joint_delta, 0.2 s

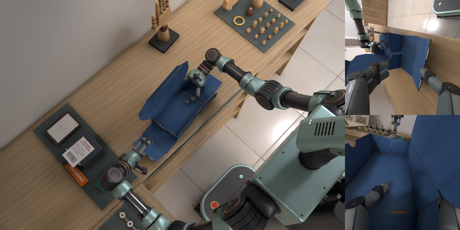R joints 36 2 46 67 -88 -23, 590 -44 23, 0 91 -42, 97 11 23, 59, tips 0 -36 144, 12 41 146, -12 38 147. L joints 15 32 87 86 -90 -75, 514 249 84, 15 -81 -57, -11 56 -82, 64, tips 0 45 145, 12 -36 147, -12 -36 146. Torso joints 683. Base. Camera 158 431 1402, 27 -26 -93, -71 -71 -1

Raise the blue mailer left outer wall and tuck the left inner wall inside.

R494497488492515477502t500496501i500497500m500500500 L509464534482497544488t500487500i500499500m500500500 T499 B500500500
